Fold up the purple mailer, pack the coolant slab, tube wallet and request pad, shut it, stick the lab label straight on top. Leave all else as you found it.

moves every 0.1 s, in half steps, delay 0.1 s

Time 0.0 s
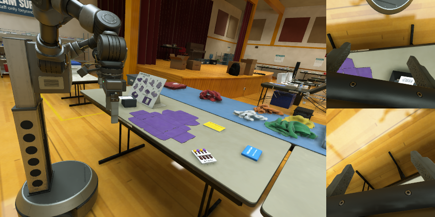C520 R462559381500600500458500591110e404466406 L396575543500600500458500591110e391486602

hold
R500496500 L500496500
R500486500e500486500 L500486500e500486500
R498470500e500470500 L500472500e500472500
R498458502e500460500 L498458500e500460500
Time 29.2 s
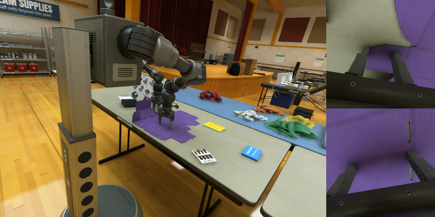C520 R518629516500600500571500429100e551528476 L499629580501600492571494430044e449524587

L522454482e508464505
L529450475
L538452463
L544460456
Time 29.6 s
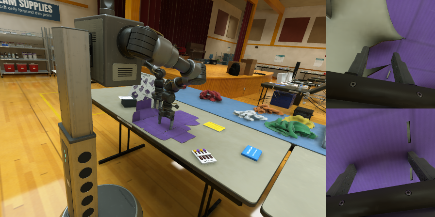C520 R518629516500600500570500429100e551528476 L503617577501600493571495430045e452515587

L553476449
L558492445
L558512443
L553530449
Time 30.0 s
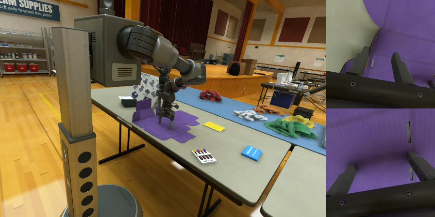C520 R518629516501600500570500429100e550528476 L513610567501600493571494430043e461513580

L546550456
L535564467
L524570478
L520562482
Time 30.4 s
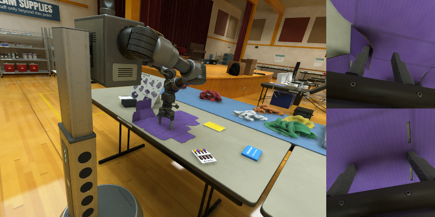C520 R518629516500600500570500429100e550528476 L522620558501600492571494429043e469522567

L515546489
R500512498500500500460 L506520497
R500490498500500502460 L495484510
R499468492500498502460 L484454519498500498540
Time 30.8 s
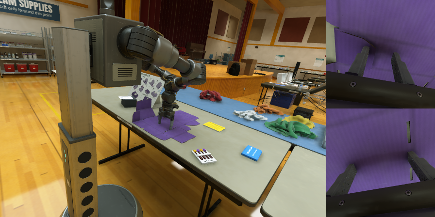C520 R518629516500600500570500429099e551527476 L523626556501600492571494430043e470525565

R500468462502500502460 L475440510500496500540
R495484425502500502467 L467446487500486500540
R495496401504500502500 L472470473500464502540
R498502395504500502500 L485494472502442504540
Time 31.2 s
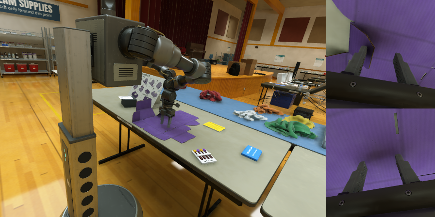C520 R517624505499600501571502429044e559525466 L518615556502600492576493436066e464518575

R498504397502500504500 L487508473502430504533e494522501
R498506399502500504500 L483510472502428504500e492520501
R495508401502500504500 L479510470502426504500
R494510411502500504500 L479508468504428504500
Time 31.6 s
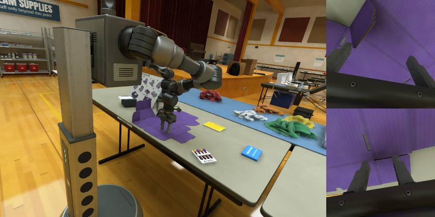C520 R517625483496600504570505429044e567528448 L515617550502600495598497482106e462523576

R497508447502500502500 L481508468504430504500e501518492
R500504482 L483510468504428502500e505512490
L483510472502428502500e509502491
L481512472502430504500e509502489
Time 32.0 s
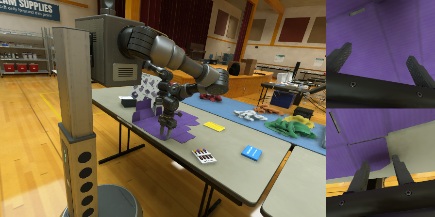C520 R517626473495600505570507429044e568530442 L511618544502600498596498529106e462526574

L477516468502438504500e511504485
L472522459502452502500e508512485
L472530459502474502500
L473540463
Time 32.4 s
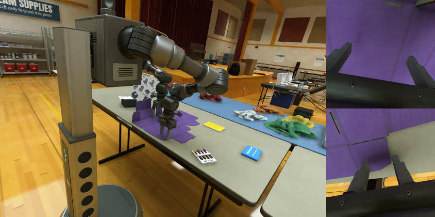C520 R516626474495600505570507429044e568530442 L506621537501600500573499568106e464527572

L482536478
L493524493
L498518500
L500516500
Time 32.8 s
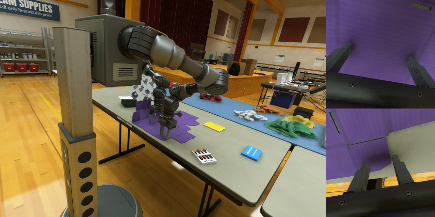C520 R516626474495600505570507429044e568530442 L502629532500600500571500571106e463533569

L500518500
L500522500
L500524500
R504502502
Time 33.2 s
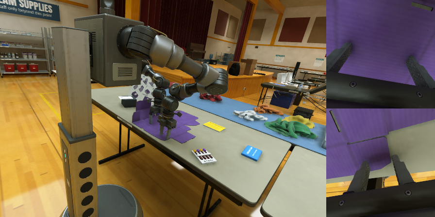C520 R516626473495600505570507429044e568530442 L502629532500600500571500571106e463533569

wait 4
R506502503
hold
R506502505
hold
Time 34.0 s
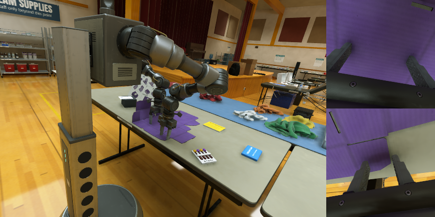C520 R517626473495600505570507429044e568530442 L502629532500600500571500571106e463533569

hold
hold
R502512500
R500522498
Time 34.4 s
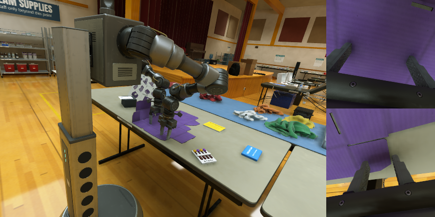C520 R517627474495600505570507429044e568530442 L502629532500600500571500571106e463533569

R500518498e498508502
R500510504
R497504510
R493502513
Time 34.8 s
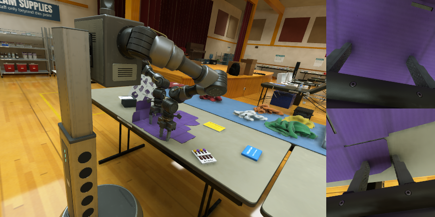C520 R516629474495600505570507429045e567532443 L502629532500600500571500571106e463534569

R495496512
R497490510
R495476512
R491462515
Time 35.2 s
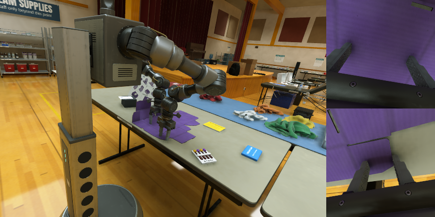C520 R515627474496600504570506429045e567530445 L502629532499600501571500571106e463534569

R484452523
R475448530
R466452539
R459462546
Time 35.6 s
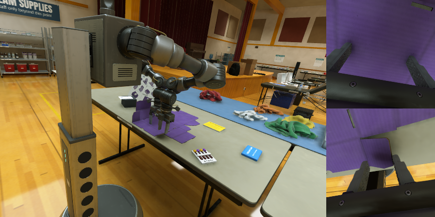C520 R511616478496600504570505429045e566523454 L502629532499600501571500571106e463534569

R453476554
R446488559e463496569
R446510559e458510562
R450528556
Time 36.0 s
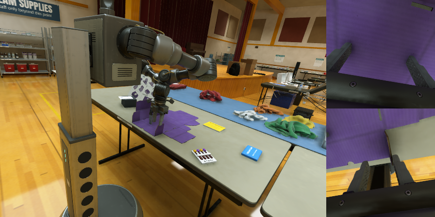C520 R500611489496600504570506429044e558520470 L502629532500600500571500571106e463533569

R459546546
R470560535 L500524500500500500500
R479566526
R484560521
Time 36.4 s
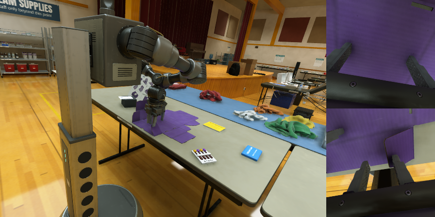C520 R493622497496600504570506429044e549530476 L502629532500600500571500571106e463533569

R491544513
R499520506
R513482493
R524448480502500502460
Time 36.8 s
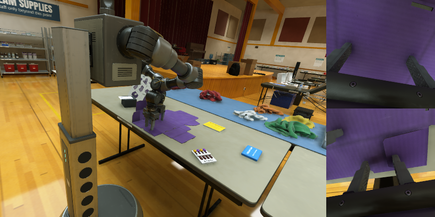C520 R492625498496600505570506429044e548532476 L502629532500600500571500571106e463533569

R535424469502500502460e542434484
R538424461500500500460e542432482
R532444443496500498467e530450483
R519466427492500495500e512460499
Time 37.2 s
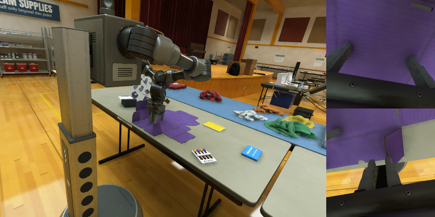C520 R498610489496600505570506429004e557520472 L502629532500600500571500571106e463533569

R509498427491500493500e497480514
R504524438492500495500e491508509
R507542467
R513546493
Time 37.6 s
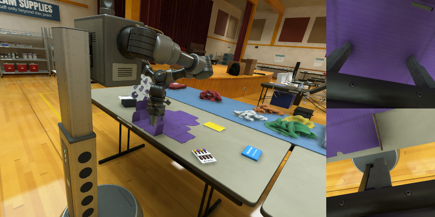C520 R499613476500600501571501429000e556521472 L502629532500600500571500571106e463534569

R515530508498500500500
R517510514
R515496515
R515490515
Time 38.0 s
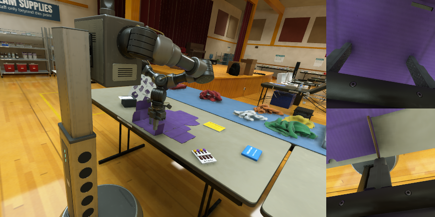C520 R502617478500600500571500429000e557522470 L502629532500600500571500571106e463534569

R518486518
R522484520
R528482525
R533482531
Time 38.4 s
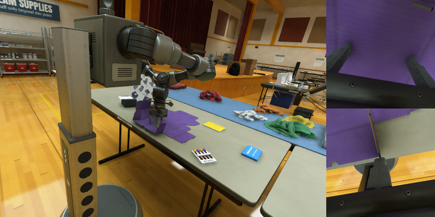C520 R504613480499600499571500429000e559518469 L502629532500600500571500571106e463534569

R539484538
R542488540
R544494542
R546500543
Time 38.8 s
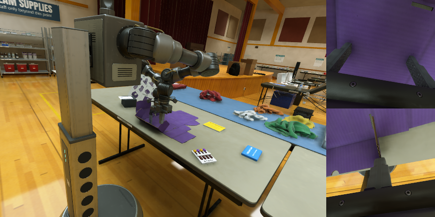C520 R512609488499600500571500429000e562512466 L502629532500600500571500571106e463534569

R544510542
R542516540
R535522534e500500500
R526518523e498502502
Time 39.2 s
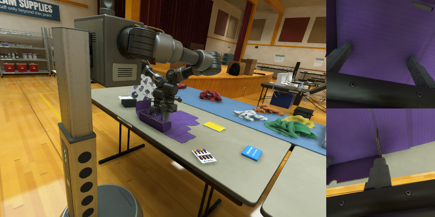C520 R519611495500600500571500429000e563512465 L502629532500600500571500571106e463534569

R497492494
R479468466500500500540
R515476467500500498540
R566500482500500500540
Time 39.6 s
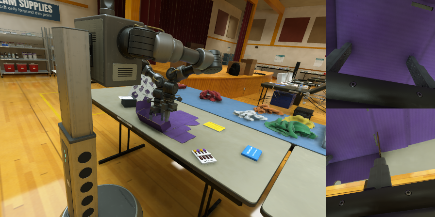C520 R520607491500600500571500429006e565509463 L502629532500600500571500571106e463534569

R592526485502500502538
R594542479504500504500
R587554470504500504500e528522416
R582560466504500504500e519524425
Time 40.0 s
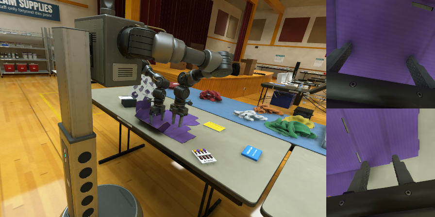C520 R539615486498600502571503429044e572512446 L502629532500600500571500571106e463534569

R580562465506500505500
R576558467506500505500
R550538479
hold
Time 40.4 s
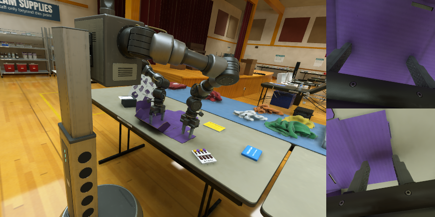C520 R553626480495600505571507430044e574517433 L502629532500600500571500571106e463533569

hold
hold
hold
hold
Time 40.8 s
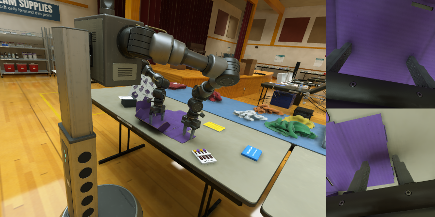C520 R553626480495600505571507429044e574517433 L502629532500600500571500571106e463533569

R502504502
hold
hold
hold
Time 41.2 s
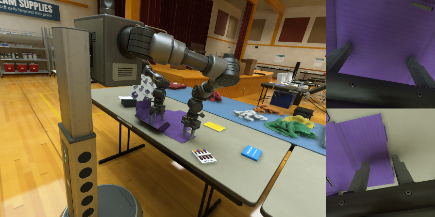C520 R553626480495600505571507429044e574517433 L502629532500600500571500571106e463533569

R502514502
R502524504
R502520504
R499510506
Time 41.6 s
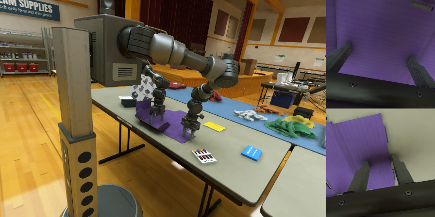C520 R553629480495600505571507430044e573519434 L503629532500600500571500571106e463533569

R495504510
R491502511
R495498510
R495488510
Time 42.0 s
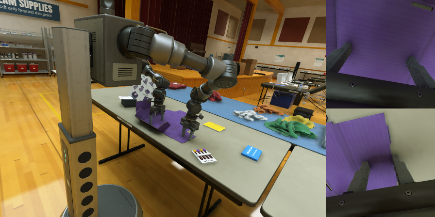C520 R552629481496600504570506429045e573520435 L503629532500600500571500571106e463533569

R491470513
R486454519
R475446528
R466446537e499468528
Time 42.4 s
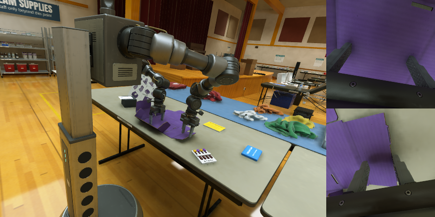C520 R550620483497600504570505429046e574514436 L502629532500600500571500571106e463533569

R453454550e494474544
R444468559e489482553
R442486563
R444506561
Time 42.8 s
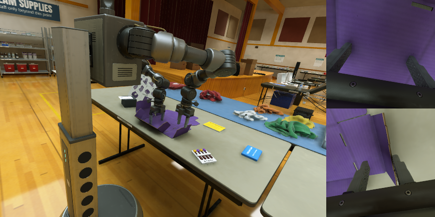C520 R542611491497600504570505429045e573509444 L502629532500600500571500571106e463533569

R455530550
R468546535
R502554502506500505500
R535560471509500509500
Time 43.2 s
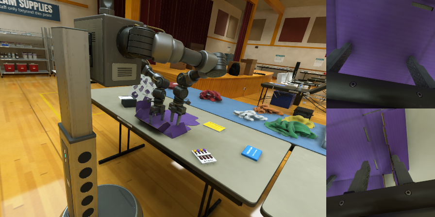C520 R532616500495600504571506430044e567513456 L502629532500600500571500571106e463534569

R542552464511500511500
R533548469511498509500
R520538484507500507500
R506526499
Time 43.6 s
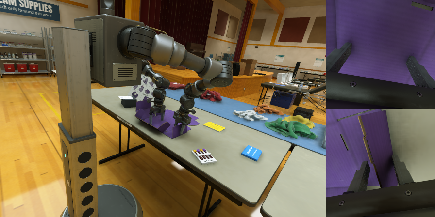C520 R539627493488599512570517431044e571522441 L503629532500600500571500571106e463533569

R499514508
R495504508
R495492508504500504500
R495480510509500509500
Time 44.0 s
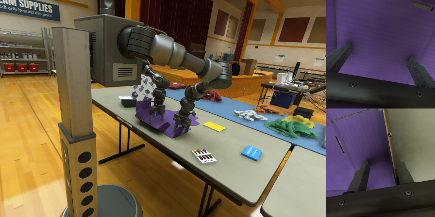C520 R539628493488598513570518430045e571522441 L503629532500600500571500571106e463533569

R491464513511500513500
R486450519513500513500e512470477
R475442528507498507500e508464503
R464440539500498500500
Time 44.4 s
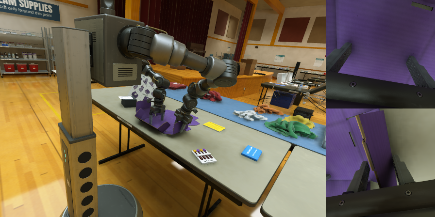C520 R537618495482597519568526432045e573516437 L503629532500600501571500571106e463533569

R453446552493500493500
R444456561487500489500
R435474570483500486500
R444488561485500485500
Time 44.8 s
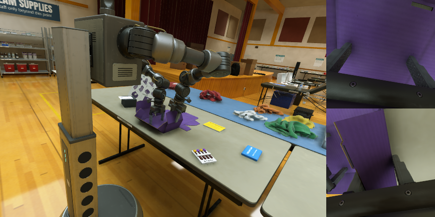C520 R526608506490599510570514430045e567510458 L503629532500600500571500571106e463533569

R495494512491500489500
R553498455496500496500e522482464
R577506429
R574512439
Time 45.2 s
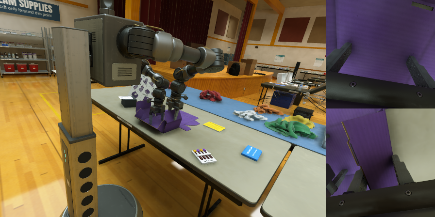C520 R532608501495600505571507430044e568507457 L503629532500600500571500571106e463533569

R573512489498500502500
R575510539496500504500
R580508570496500504500
R581512574496498504500
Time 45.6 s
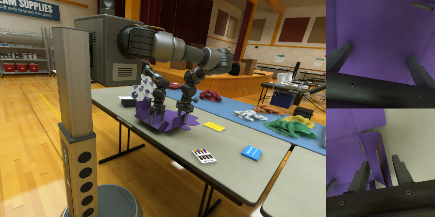C520 R547610505493600503571507429044e569508455 L503629532500600500571500571106e463533569

R576522570
R563538558498500502500
R540568540
R522590520
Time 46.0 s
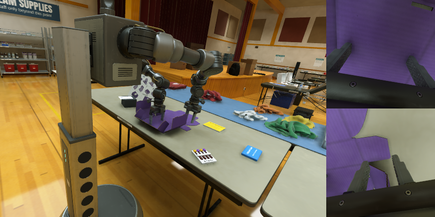C520 R560618517491600501571507430044e562514466 L503629532500600500571500571106e463533569

R510568505
hold
hold
hold
